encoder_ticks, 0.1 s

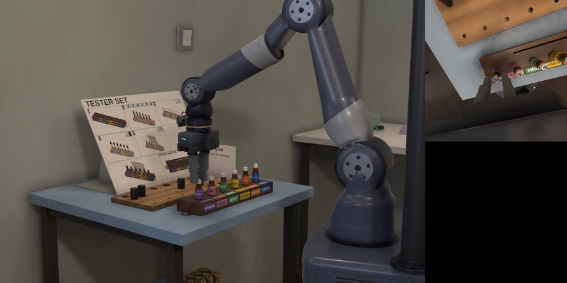R joints 6 27 92 0 61 13, 478 -45 890, 0 0 -100, -33 -94 0, 26. Torso joints 410. Base. Camera -87 1387 1240, 34 -93 -16, -94 -34 0
2120,2356,3093,2049,2739,2196,26,410,0,0,2048

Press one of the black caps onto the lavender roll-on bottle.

2122,2338,3066,2054,2787,2208,36,410,0,0,2048
